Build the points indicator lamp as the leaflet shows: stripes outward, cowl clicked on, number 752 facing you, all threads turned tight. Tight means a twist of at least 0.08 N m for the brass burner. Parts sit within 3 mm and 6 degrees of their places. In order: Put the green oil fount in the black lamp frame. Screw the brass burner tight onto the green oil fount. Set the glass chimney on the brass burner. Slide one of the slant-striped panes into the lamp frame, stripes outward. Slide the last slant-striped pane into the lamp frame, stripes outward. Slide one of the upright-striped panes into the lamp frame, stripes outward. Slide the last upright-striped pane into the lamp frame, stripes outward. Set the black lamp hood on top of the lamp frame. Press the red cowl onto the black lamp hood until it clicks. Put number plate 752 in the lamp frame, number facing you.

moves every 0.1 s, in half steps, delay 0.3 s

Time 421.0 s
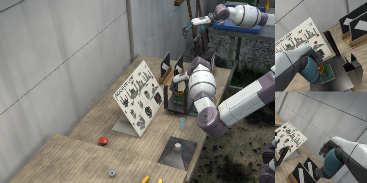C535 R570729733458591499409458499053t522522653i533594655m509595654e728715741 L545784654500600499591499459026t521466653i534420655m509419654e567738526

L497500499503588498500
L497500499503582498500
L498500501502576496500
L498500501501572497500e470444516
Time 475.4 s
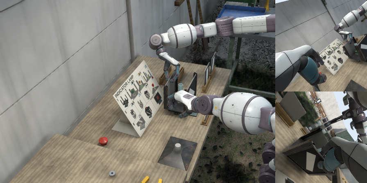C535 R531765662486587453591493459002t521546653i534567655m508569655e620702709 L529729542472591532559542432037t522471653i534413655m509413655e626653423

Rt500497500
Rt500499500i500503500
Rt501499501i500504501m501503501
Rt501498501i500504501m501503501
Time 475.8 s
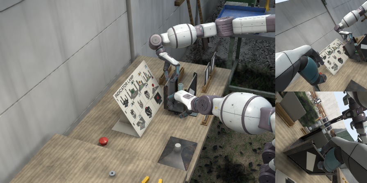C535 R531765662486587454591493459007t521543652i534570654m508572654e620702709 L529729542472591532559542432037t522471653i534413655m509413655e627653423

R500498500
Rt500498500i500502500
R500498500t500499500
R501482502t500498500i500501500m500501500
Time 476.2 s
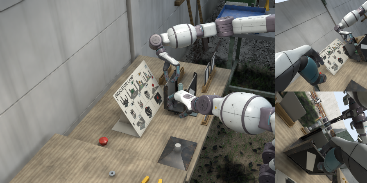C535 R531765662486587454591493459013t521541653i534575655m509575655e620702709 L529729542472591532559542432037t522471653i534413655m509413655e627653423

R503460505t500499500
R513436513t500498500i500501500m500502500
R528428523502500499500t500499500m500501500e526466540
R553430539t500498500i500502500m500502500e547468560
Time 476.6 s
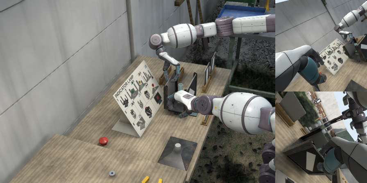C535 R531763662486587454591493459016t521540653i534576655m509576655e620700710 L529729542472591532560542432037t522471653i534413655m509413655e627653423

R575442553502500499500t500499500i500501500m500501500e569476573
R592462562502498499500t500498500i500502500m500502500e584488576
R593470564503498498500t500499500i500501500m500501500e588488571
R596482564i500502500m500501500e591490565
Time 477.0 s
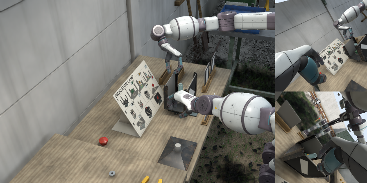C535 R539748668486588455591494459019t521538653i534578655m509578655e630694721 L529729541472591532559542432037t522471653i534413655m509413655e626653423

R597498561503500498500i500501500e593496559
R597516562t501499500i500501500m500501500e595500551
R597532561503498498500e593504543
R593538564t500498500i500501500m500502500e590504538
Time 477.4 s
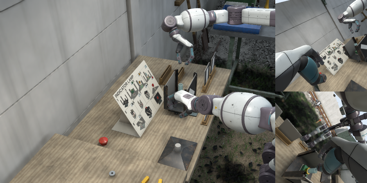C535 R558743681486589457591495459022t521537653i534579655m509579655e649692735 L529729542472591532559542432037t522471653i534413655m509413655e627653423

R590542563503498498500i500501500e588504534
R586544563t500499500e584504529
R582544561503500498500e581500524
R570538552503500498500
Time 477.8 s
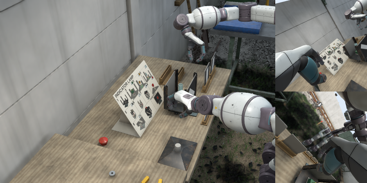C535 R577749694486590459591495459025t521535653i534580655m509581655e668693744 L529729542472591532559542432037t522471653i534413655m509413655e626653423

R553530539
R529518522
hold
hold
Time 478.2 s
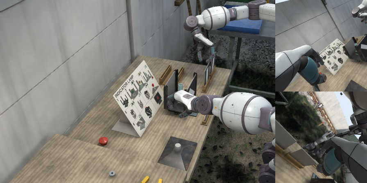C535 R593758706487591461591496459026t521535653i534581655m509581655e682693748 L529729542472591532559542432037t522471653i534413655m509413655e627653423

hold
hold
hold
R502520499t500501500i500499500m500498500
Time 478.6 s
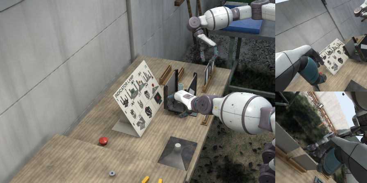C535 R595759708487591461591496459026t521535653i534581655m509581655e684693748 L529729542472591532560542432037t522471653i534413655m509413655e626653423

R503540498
R504556495m500499500
R501558497e498516497
R502554499e498512497
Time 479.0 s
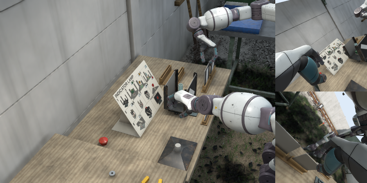C535 R596763707488591461591495459024t521536653i534580655m509580655e683695747 L529729542472591532559542432037t522471653i534413655m509413655e626653423

R502542499
R502520499501500502500
hold
R500500500
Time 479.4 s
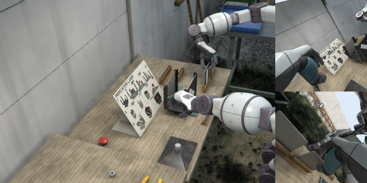C535 R596774707487591461591495459024t521536653i534580655m509580655e683698747 L529729542472591532559542432037t522471653i534413655m509413655e627653423

Rt500501500i500498500m500498500
Rt500505500i500494500m500494500
hold
Rt500504500i500494500m500494500
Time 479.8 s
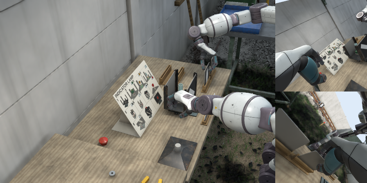C535 R596775707487591462591496459023t521536653i534580655m509580655e683698746 L529729542472591532559542432037t522471653i534413655m509413655e627653423

Rt500504500i500494500m500494500
Rt500504500i500494500m500494500
Rt500504500i500494500m500494500
Rt500504500i500494499m500494499
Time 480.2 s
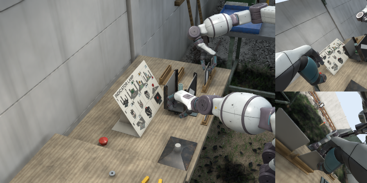C535 R596775707487591462591496459011t522541653i534572655m509572655e683698746 L529729542472591532559542432037t522471653i534413655m509413655e626653423

Rt500504500
Rt500503499i499497499m500498499
Rt501512496i498494498m499494497
Rt502520492i497490496m499490495
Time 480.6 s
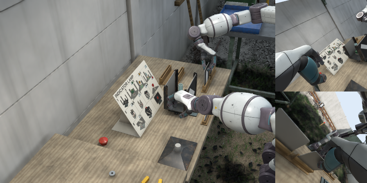C535 R596775707487591462591496459001t522545654i534566655m509567655e683698746 L529729542472591532559542432037t522471653i534413655m509413655e626653423

Rt502522491i497489495m499489494
Rt502522491i497488495m499489494
Rt502522492
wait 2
R500480500
R500456500
R497432499500502500500
R495420496500506500500
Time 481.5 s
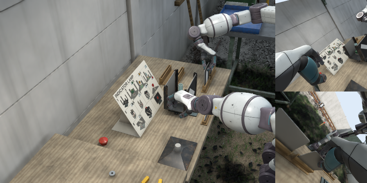C535 R596775707487591462591496459000t522547653i533565654m509566654e683698747 L529729542472591532559542432037t522471653i534413655m509413655e626653423

R481412488500516500500e502468508
R466410478500526500500e497468506
R454414469500534500500e490474503
R450420467497536499500e492480502
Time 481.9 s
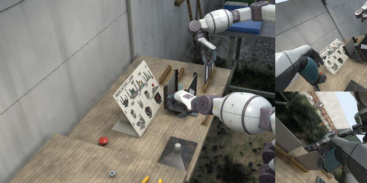C535 R595761706486592463590496456000t522547653i533565654m509566654e685693748 L529729542472591532559542432037t522471653i534413655m509413655e626653423

R449422465498538501500e492480502
R450424462498538501500e492480502
R452426458498538501500e492480502
R454426457498540501500
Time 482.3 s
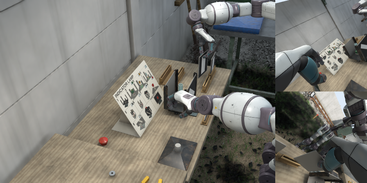C535 R586743700477592467577496436000t522547653i533566654m509566654e682688749 L529729542472591532560542432037t522471653i534413655m509413655e626653423

R455430455499540503500
R456432449499538503500
R458438444498538501500
R457442439498540501500e486478499
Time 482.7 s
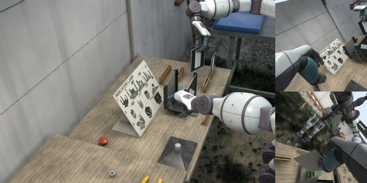C535 R575728692469592475556497418000t522547653i533566654m509566654e680684749 L529729542472591532559542432037t522471653i534413655m509413655e626653423

R458456432498540501500e480478498
R455468424501538502500e474482495
R453486416501538502500e464490491
R449492414499538503500e458490488
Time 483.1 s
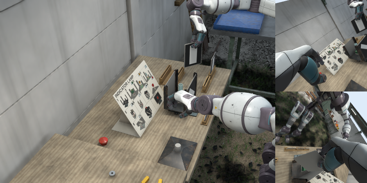C535 R566716681463592485532497405000t522547653i533566654m509566654e677680749 L529729542472591532559542432037t522471653i534413655m509413655e626653423

R449506409499538503500e450492486
R445510407499540503500e440492482
R445516402499540503500e432492475
R445518402499538503500e425490467
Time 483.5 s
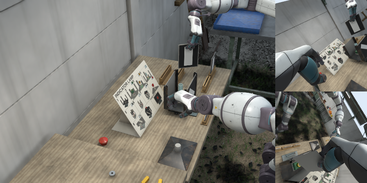C535 R556713665461592496505498400000t522547653i533566654m509566654e667677746 L529729542472591532560542432037t522471653i534413655m509413655e626653423

R445522402501536502500e419490462
R446526409501534502500e417496458
R455524424499528503500e430502460
R468518445499522503500
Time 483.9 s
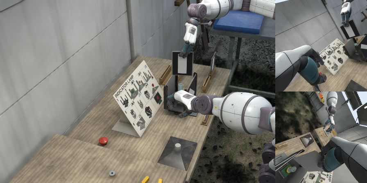C535 R545716646461592507477498403000t522547653i533566654m509566654e651675740 L529729542472591532559542432037t522471653i534413655m509413655e626653423

R483510471
R495506491501504502500
hold
hold
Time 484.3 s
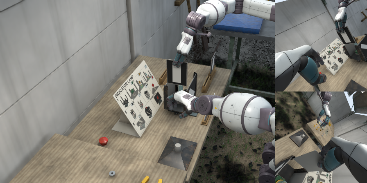C535 R537720631463592514460498408000t522547653i533566654m509566654e640675733 L529729542472591532560542432037t522471653i534413655m509413655e626653423

Ri498489496
hold
R499502498
hold
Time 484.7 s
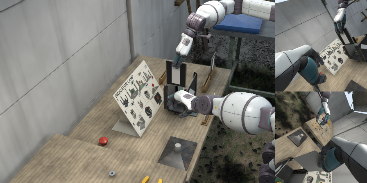C535 R537720631463592515459498409000t522547653i533566654m509566654e640675733 L529729542472591532559542432037t522471653i534413655m509413655e627653423

hold
hold
R498508501497498499500
R497520499495494499500
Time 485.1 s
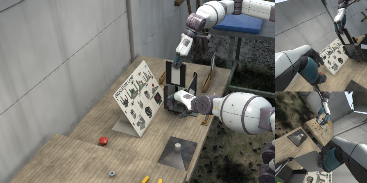C535 R537720631463592515459498409000t522547653i533566655m509566654e640675733 L529729542472591532559542432037t522471653i534413655m509413655e626653423

R498536501
R498546501
R500562500
R500576500e502534496
